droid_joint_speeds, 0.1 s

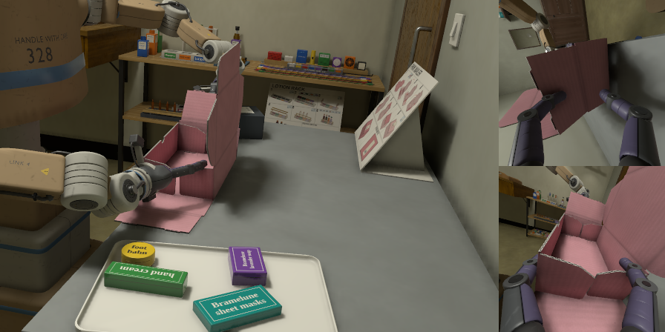R joints 32 37 -35 83 -54 33 100, 415 -100 838, 12 99 -10, 96 -10 26, 119, tips 0 -67 146, 0 68 146. L joints 87 58 -107 89 -14 49 50, 435 185 893, 4 -94 -34, 14 34 -93, 52, tips 0 36 146, 0 -32 146. Torso joints 406. Base. Camera 708 -1078 1212, -12 93 -33, 98 16 10

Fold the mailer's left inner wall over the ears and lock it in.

[0.00, 0.00, 0.00, 0.00, 0.00, 0.00, 0.00, 0.18, 0.000, 0.000, 0.000, 0.000, 0.000, 0.000, -0.02, -0.01, 0.01, -0.02, 0.02, 0.02, -0.02, 0.55, 0.000, 0.000, 0.000, 0.000, 0.000, 0.000, 0.000, 0.000, 0.000, 0.00]
